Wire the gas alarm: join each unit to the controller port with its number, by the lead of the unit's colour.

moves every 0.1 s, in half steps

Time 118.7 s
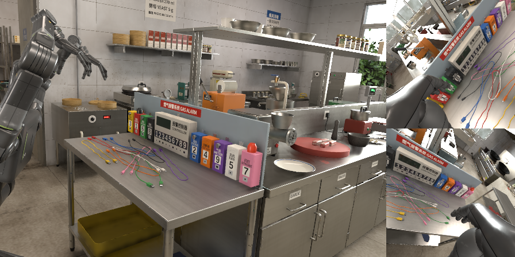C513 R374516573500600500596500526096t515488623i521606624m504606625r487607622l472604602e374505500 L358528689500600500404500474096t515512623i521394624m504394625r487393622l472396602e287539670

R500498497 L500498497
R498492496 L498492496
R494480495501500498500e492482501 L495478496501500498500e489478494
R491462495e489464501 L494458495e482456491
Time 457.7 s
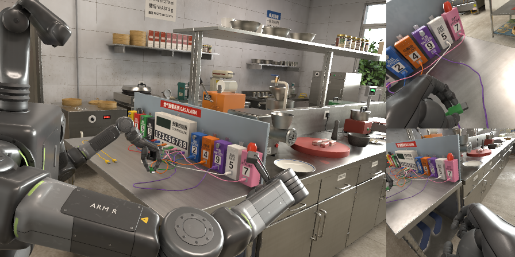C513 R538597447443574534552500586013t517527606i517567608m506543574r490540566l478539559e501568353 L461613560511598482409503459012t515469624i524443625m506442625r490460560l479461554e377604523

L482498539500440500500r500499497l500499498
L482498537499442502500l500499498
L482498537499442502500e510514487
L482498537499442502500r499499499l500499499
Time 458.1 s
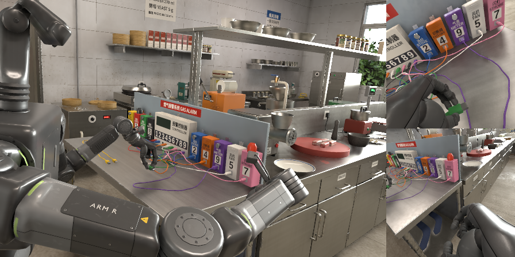C513 R538597447443574534552500586013t517527606i517567608m506543574r490540566l478539559e501568354 L458613569518598487435502424012t515469624i524443625m506442625r490459557l479459552e377607520

L484500538500442500500t502486496m500507497
L484498538502442501500m500506497r500499499
L482498537502442501500r500499499
L482498537499442502500m499507497
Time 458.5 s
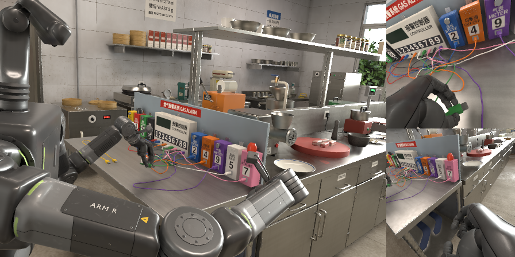C513 R538597447443574534552500586013t517527606i517567608m506543574r490540566l478539559e501568354 L455613576521598495468502405011t515469624i524443625m507442625r490458556l478459551e380609519

L482498537499442502500m499506497
L484498538499440502500
L484498538502440501500r500499500
L484498538500442500500
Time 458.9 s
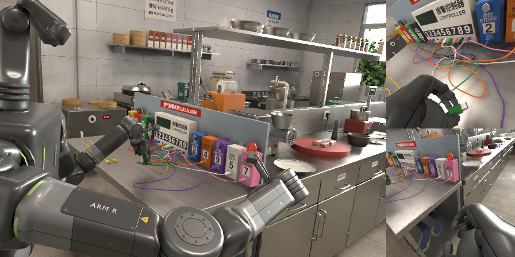C513 R538597448443574534552500586013t517527606i517567608m506543574r490540566l478539559e501568354 L452614584521598502506501400011t515469624i524443625m506442625r490457556l478459551e386609521

L485498536500442500500
L484498538499442502500
L484498538499442502500
L484498538499444502500e543480520
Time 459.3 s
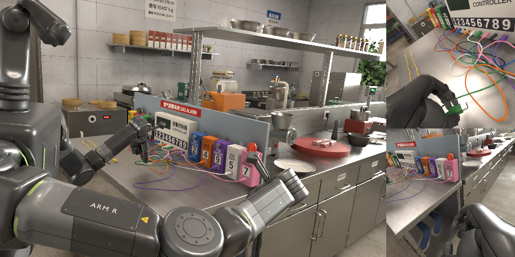C513 R538597448443574534552500586013t517527606i517567608m506543574r490540566l478539559e501568353 L449614592519598509543500410011t515469624i524443625m506442625r490457556l478459551e395607523

L486498532500450500500
L489496524502460501500
L492496514502474501500
hold
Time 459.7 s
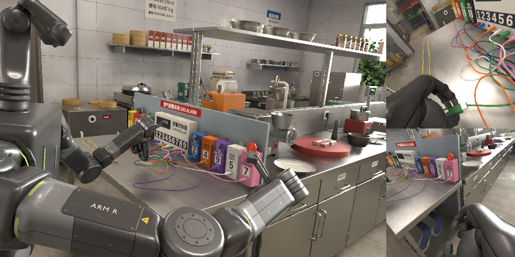C513 R538597448443574534552500586013t517527606i517567608m506543574r490540566l478539559e501568353 L447614597516598513563500422011t515469624i524443625m506442625r490457556l478459551e401604526

hold
L500498497500500500500
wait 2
B499504500
B498512500
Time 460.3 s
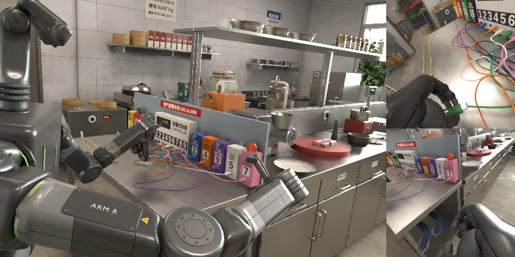C513 R538597447443574534552500586013t517527606i517567608m506543574r490540566l478539559e501568354 L447614597515598513564500423011t515469624i524443625m506442625r490457556l478459551e401603526

B496522500
B495530500
B493538500
B492545500
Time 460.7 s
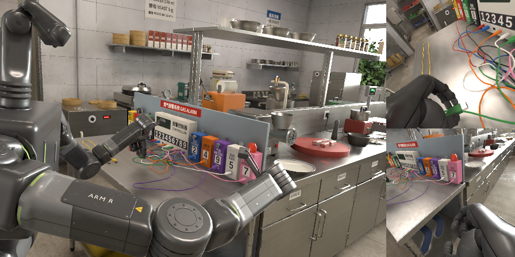C513 R534597456443574534552500586013t517527606i517567608m506543574r490540566l478539559e496568364 L443614605515598513564501423011t515469624i524443625m506442625r490457556l478459551e397603537

L497498500 B491551499
B491556499
B490560499
B489563500
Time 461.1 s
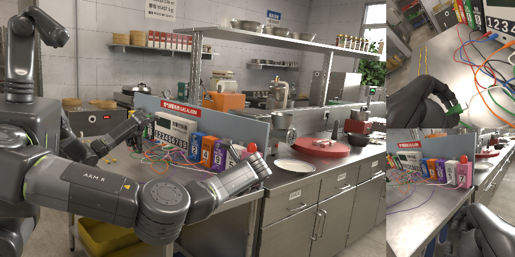C513 R524597479443574535552500585013t517527606i517567608m506543574r490540566l478539559e487568385 L434614629516598513563500423011t515469624i524443625m506442625r490457556l478459551e388603557

B489565500
B489564500
B489563500
B489561500
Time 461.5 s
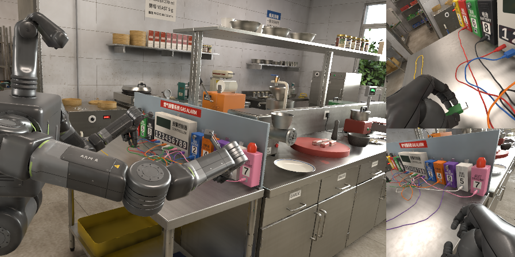C513 R513597504443574534552500586013t517527606i517567608m506543574r490540566l478539559e476568410 L423614653516598513563500423012t515469624i524442625m506442625r490457556l478459551e377603582

B490557500
B491552500
B492547500
Lt500485496 B493540500
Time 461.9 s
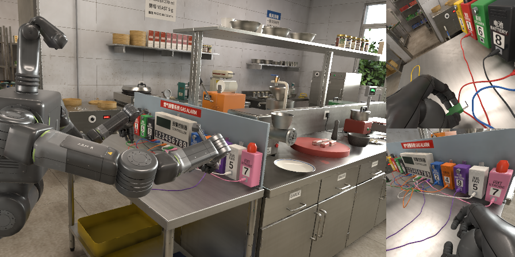C513 R505597522443574534552500585013t517527606i517567608m506543574r490540566l478539559e467568430 L415614672516598513563500423012t516469624i524442625m506443624r490457556l478459551e368603603

Lt499483495i498509498m500505498 B494532500
Lt499481494i498510497m500506498 B496524499
Lt499480493 B497515500
Li498510496
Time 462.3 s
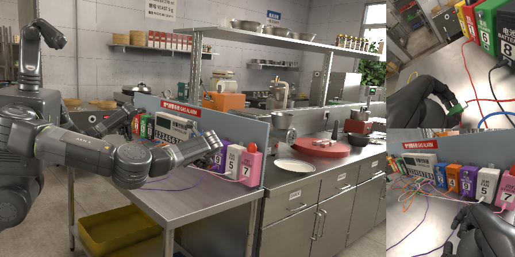C513 R500597534443574534552500585013t517527606i517567608m506543574r490540566l478539559e462568440 L410614683516598513563500423011t517469624i524442626m507444624r490457556l478459551e364603613

hold
hold
hold
hold
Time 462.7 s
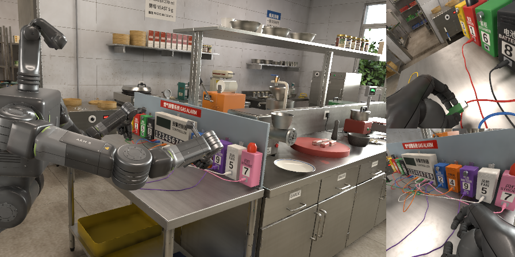C513 R500597534443574535552500585013t517527606i517567608m506543574r490540566l478539559e462568440 L410613683516598513563501423011t517469624i523442625m507444625r490457556l478459551e364603613

Lt498480493
hold
hold
hold
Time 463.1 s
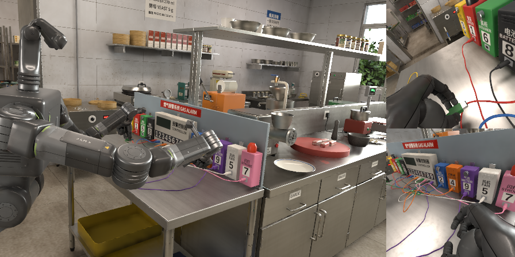C513 R500597534443574534552500585013t517527606i517567608m506543574r490540566l478539559e462568440 L409614684516598513563500423011t516469624i523442625m507444625r490457556l478459551e364603613

B500503500
B498512500
R497498500 B496526500
Lt497480493 B494539499
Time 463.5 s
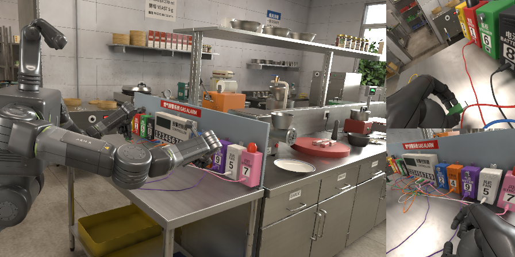C513 R499598537442574535552500585013t517527606i517567608m506543574r490540566l478539559e460568445 L408613687515598514563501423011t516469624i523442625m507444625r490457556l478459551e362603617

B493548499
B492553500
Lm500503498 B492554500
Lt494478492i499509497m500501499 B492549500
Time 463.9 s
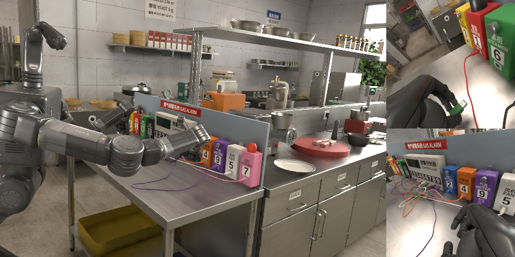C513 R490597558443574535552500585013t517527606i517567608m506543574r490540566l478539559e452568464 L400614708516598513563500423012t518472625i523443625m506447623r490457556l478459551e354604637

Lm500499501 B494541500
B495529500
Lt503487495i500505498m499506497 B498516500
Lt505493498m499507496
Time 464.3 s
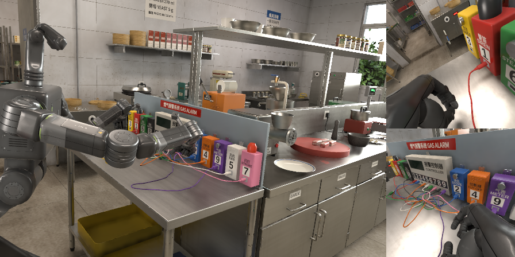C513 R485597571443575534552501585013t517527606i517567608m506543574r490540566l478539559e447568476 L394614721516598513563500423000t513455620i522449623m506446624r490457556l478459551e349603649

Lt502507505i501499502m500503501r500503510l501502509
hold
Lt501503503i500501501m500503501l500501506
Lt501497500m500502500
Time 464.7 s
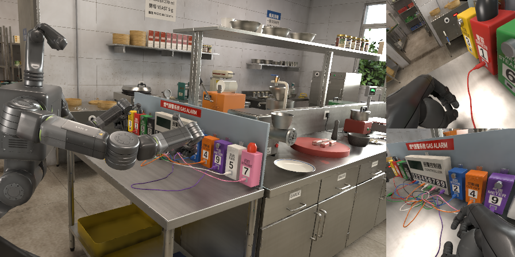C513 R486598569443574535552500585013t517527606i517567608m506543574r490540566l478539559e448568476 L396614719515598513563501422000t514461624i523449625m506449625r490460566l479461559e349603649

R497498500 L497500500t501494498i500502499m500502499
Lt502487495i499505498m500506497r500500497l500500498
Lt503481492i498509496m499509495l501500497
Lt502482493r500500497
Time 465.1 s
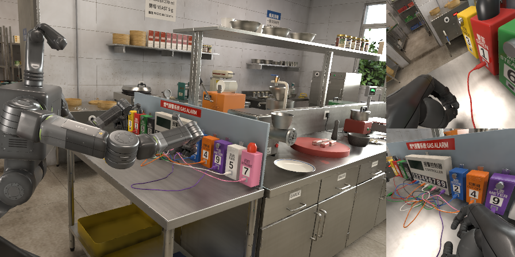C513 R485598570443574535552500585013t517527606i517567608m506543574r490540566l478539559e447568476 L395614720516598513563500422000t515457623i524450625m506450625r490460564l479461558e349603649

Li497508497r500500497l501499497
Lr500500497
Lt502485493i498507497m499507496r500500497l500500498
Lr500500497l500500498
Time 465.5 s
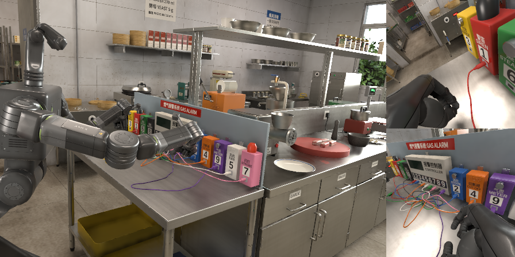C513 R485598570443574535552500585013t517527606i517567608m506543574r490540566l478539559e447568476 L395614720516598513563500422000t515456623i523450625m505451624r490460560l479460555e349603649

Ll500500498
Lt502486493r500499498l500499498
Li497506497l500499498
Lm500506497r500499499
Lt501487494r499499499l500499499
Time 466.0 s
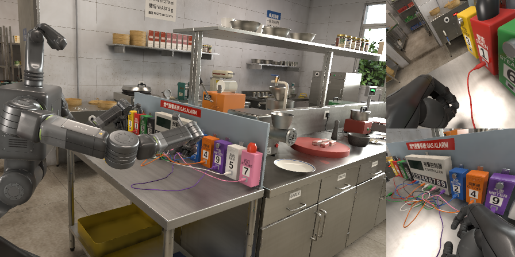C513 R485598570443574535552500585013t517527606i517567608m506543574r490540566l478539559e447568476 L395614720516598513563500422000t515455622i524450625m504451624r490459557l478459551e349603649

Li499507497
Lm501505497r500499499
L506496492500498500500t501491495i499504498m501503498r500499500
L520492480500496500500t500504499i499495501m501495500r500500502l501502502
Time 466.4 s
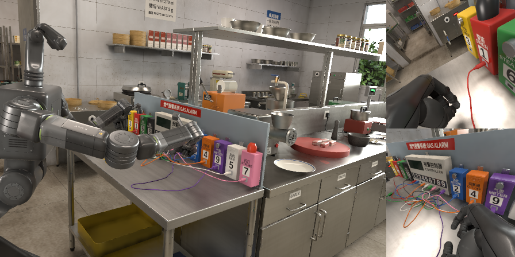C513 R485598570443574535552500585013t517527606i517567608m506543574r490540566l478539559e447568476 L396614720515598513563500423000t515453621i525450624m504451624r490458556l478458551e350603649

L544488463502492501500t499517502i500485502m501484502r500502507l500501504
L563484448503486502500t499521503i501482502m501481503r500501505l500502505
L576482437504484501500i500487501m501486502e592508465
L581480434503484500500t500507501m501495500r500500502l500500502e624518434
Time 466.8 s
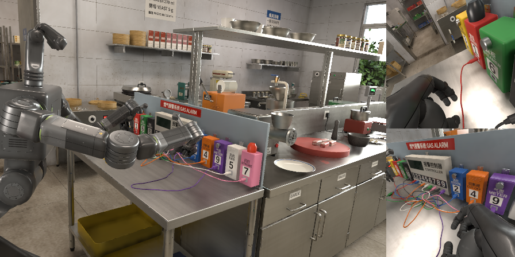C513 R486598570443574535552500585013t517527606i517567608m506543574r490540566l478539559e447568476 L408611710513598516570502429027t514474624i525432626m505432626r490459562l478461556e360604646

L572482439502486501500i499499499r500500502l501500502e625514422
L555486451502488501500t501500500i499501499r500500502e599504437
L533490470502492501500r500500502l500500502e556498463
Ll500500502
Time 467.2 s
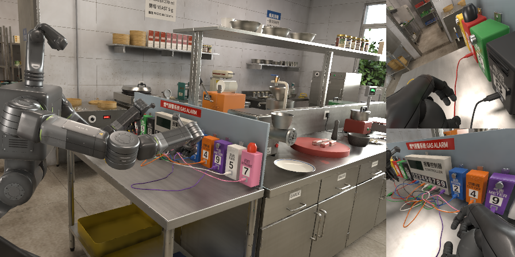C513 R486598570443574535552500585013t517527606i517567608m506543574r490540566l478539559e447568476 L418610702512598518574503433027t514474624i524432625m506432626r490459565l479461558e379606634

L501496496t500499500r500500501
Li500501500m501501500
hold
B499499500
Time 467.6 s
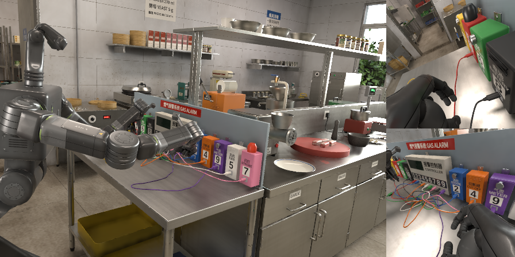C513 R485598570443574535552500585013t517527606i517567608m506543574r490540566l478539559e447568476 L418609702512598518575503434026t515474624i524433625m506433626r490459566l478461560e380606634

B492495500
B480486500
B466477500
B458471501
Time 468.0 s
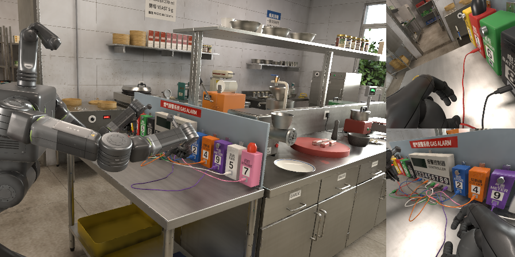C513 R478598562443574534552501585013t517527606i517567608m506543574r490540566l478539559e442568469 L410610694511598518575503434025t515474624i524433625m507433626r490459566l478461560e374606627

B458472501
B465476500
B477485500
hold
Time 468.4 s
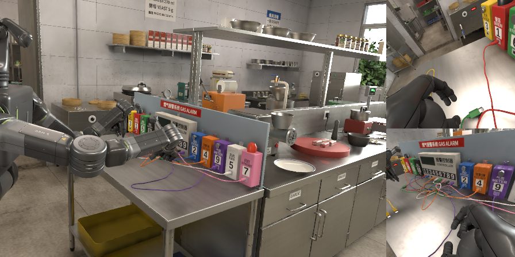C513 R466597549443574535552500585013t517527606i517567608m506543574r490540566l478539559e430568457 L398608681512598518575503434025t515474624i524433625m507433626r490459566l478461560e362605614

hold
hold
hold
hold
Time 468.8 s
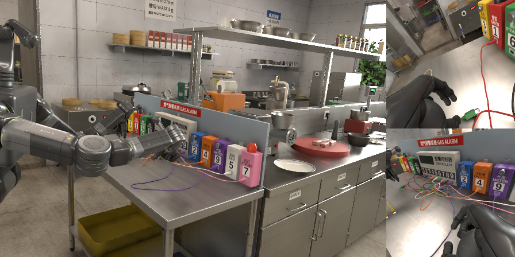C513 R468598551442574534552501585013t517527606i517567608m506543574r490540566l478539559e430568457 L400610683511598518575503434025t515474624i524433625m507433626r490459566l478461560e362606615

hold
hold
hold
hold
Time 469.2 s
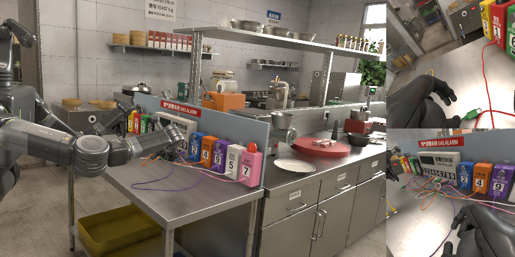C513 R468598551443574535552500585013t517527606i517567608m506543574r490540566l478539559e430568457 L400610683512598518575503434025t515474624i524433625m507433626r490459566l478461560e362606615

hold
hold
L504518508492500497500i500502500m500503500e519496489
L508540519485500496500t500497501i500503500e534492478
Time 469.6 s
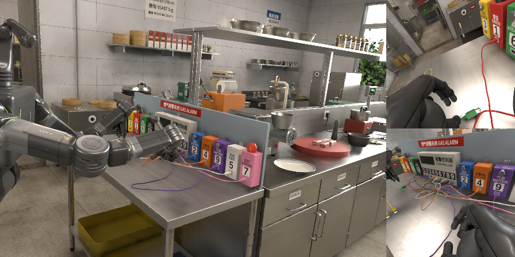C513 R468598551443574535552500585013t517527606i517567608m506543574r490540566l478539559e430568457 L400610683512598517575502434025t515474624i524434625m507434626r490459566l478461560e362605614

L513562525481500495500i500503500e538490476
L511564521485502496500t501499500m500502499e523492487
L506554512491500498500t501492498i499505499m500504498r500500499l500500499
L500536503t500499500i499500500m500501500r500500501l501500500
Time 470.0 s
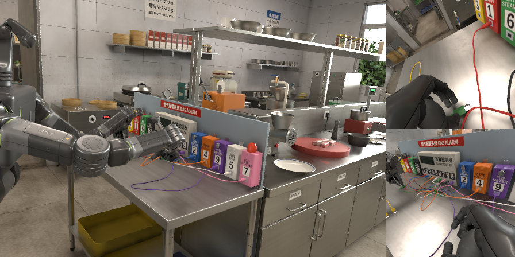C513 R468598551443574535552500585013t517527606i517567608m506543574r490540566l478539559e430568457 L402622687514599506574493434017t515470624i524438625m507438625r490459565l478461559e367604611

L498524499500500500500i500499500r500500501
L500516497m500498501
L498512499
L498512499
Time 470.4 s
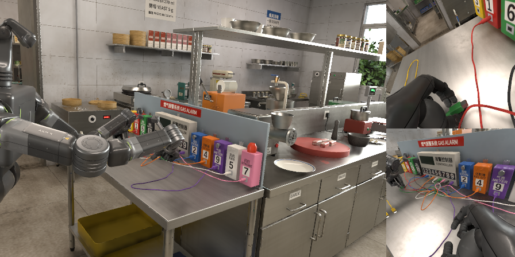C513 R468598551443574535552500585013t517527606i517567608m506543574r490540566l478539559e430568457 L402627687514599506574493434018t515470625i524437625m507437625r490459566l479461560e367605610

hold
hold
Lt500499500
Lm500498501
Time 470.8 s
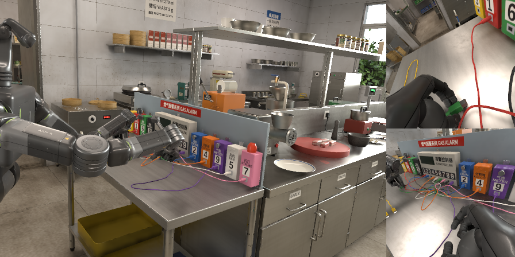C513 R468598551443574535552500585013t517527606i517567608m506543574r490540566l478539559e430568457 L402627688514599506575494434018t515470625i524437625m506438624r490459566l479461560e366605610

hold
hold
Lt500494500i500505500m500503501
hold
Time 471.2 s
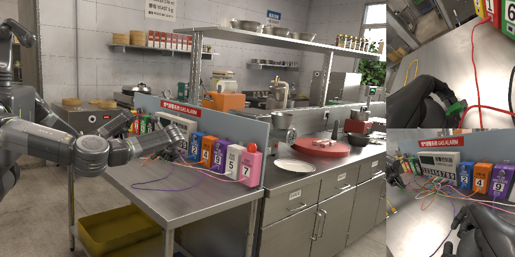C513 R468598551443574535552500585013t517527606i517567608m506543574r490540566l478539559e430568457 L402627688514599506575494434016t515469625i524437625m506438625r490459566l479461560e366605610

L501504496t500499500i500501500m500504501
L501504496t501491497i499503499m500501499r500500499
Lt502480493i498508497m499505497r500500497l500500498
Lt503471488i498513495m499509495
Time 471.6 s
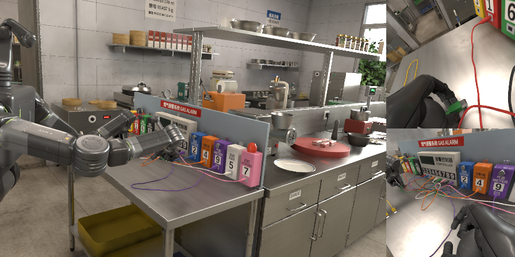C513 R468598551443574535552500585013t517527606i517567608m506543574r490540566l478539559e430568457 L402627688514599506575494434012t515466624i523439625m506440624r490459564l479461558e366605610

Lt503471488i498514495m499511496r500500497l500500497
Lt504472488r500500497
Lr500500497l501500498
Lr500500497l501499498
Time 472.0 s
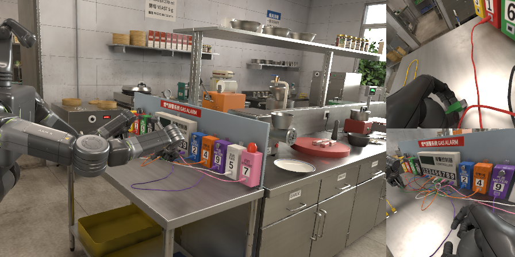C513 R468598551443574535552500585013t517527606i517567608m506543574r490540566l478539559e430568457 L402627688514599506575494434011t514466624i524440625m506440624r490460561l479461556e366605610

L496490495r500500497l500499498
L493470492
L487442490501506498500m500511495r500499497l500500498
L485418491502518497500e504496501
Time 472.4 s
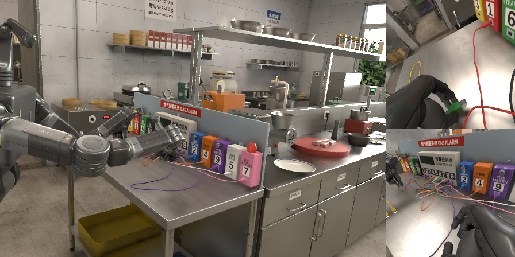C513 R468598551443574534552500585013t517527606i517567608m506543574r490540566l478539559e430568457 L401621687515599506573493432011t515465624i524440625m507440624r490459558l479460553e366605611

L480414493504534498500l500499498e509500492
L478422496506548499500e507504488
L477434500507556498500r499499499e492510497
L478442503508558496500
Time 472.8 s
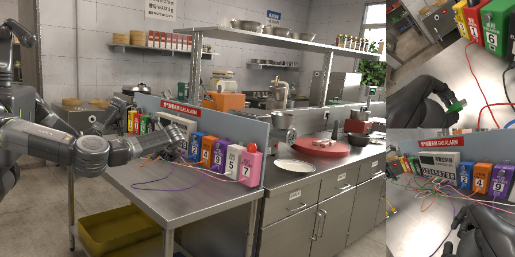C513 R468598550443574535552500585013t517527606i517567608m506543574r490540566l478539559e430568457 L398607686518598504548495413011t515466624i524440625m507440624r490458556l478459551e367606609

L479446504507558498500
L480448503507558498500
L482454501507552498500
L484464501507540498500
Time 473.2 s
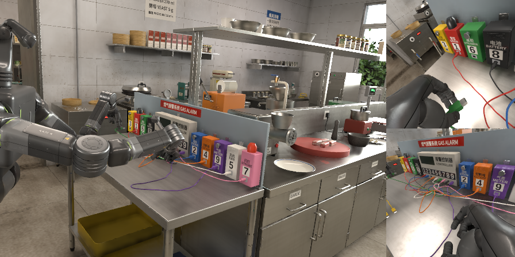C513 R468598551443574535552500585013t517527606i517567608m506543574r490540566l478539559e430568457 L395599687521598502515499401011t516466624i524439625m507441624r490458556l478459551e362607613

L490474500504526498500
hold
L496494499500504500500
Lt500472488m499509496r500499499
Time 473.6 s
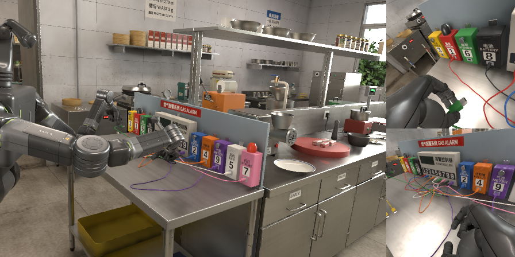C513 R468598551443574535552500585013t517527606i517567608m506543574r490540566l478539559e430568457 L394596687521598501506500400011t517466624i524439625m507441624r490458556l478459551e360607615

hold
hold
hold
B501497500
B504491500
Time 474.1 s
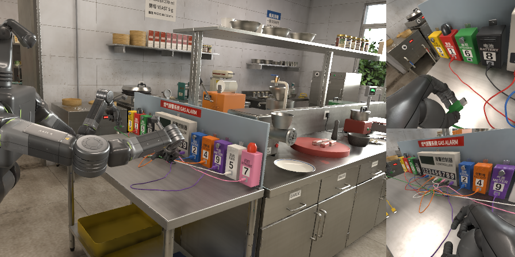C513 R468598551443574534552500585013t517527606i517567608m506543574r490540566l478539559e430568456 L394597687521598501506500400011t517466624i524439625m507441624r490457556l478459551e360607614

L500496497 B507484500
B509477500
B511470500
B514464500
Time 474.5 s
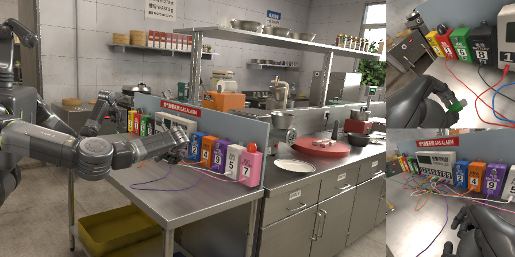C513 R472598544443574534552501585013t517527606i517567608m506543574r490540566l478539559e435568449 L398597681521598501506500400011t515466624i524440625m507440624r490457556l478459551e366607607

B517458500
B519453499
B520449499
B522444500
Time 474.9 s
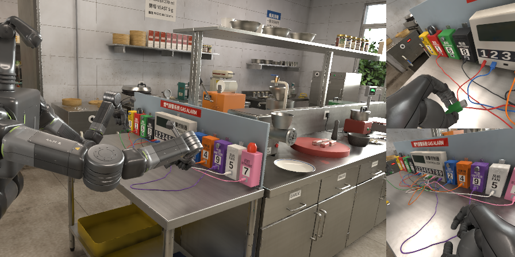C513 R485598526443574535552500585013t517527606i517567608m506543574r490540566l478539559e447568432 L411597663521598501506500400011t514466624i524440625m507440624r490457556l478459551e378607590

B524440500
B525436500
B527433499
B527432500
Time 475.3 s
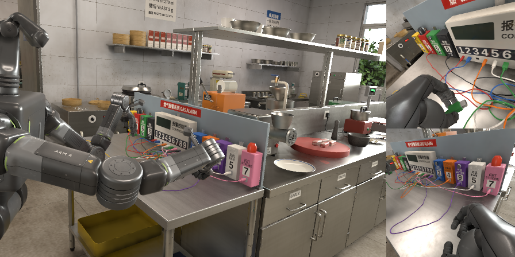C513 R499598506443574535552500585013t517527606i517567608m506543574r490540566l478539559e463568409 L425597643521598501506500400011t514466624i524440625m507440624r490457556l478459551e394607568

B528430500
B528429500
B528429500
B528429500
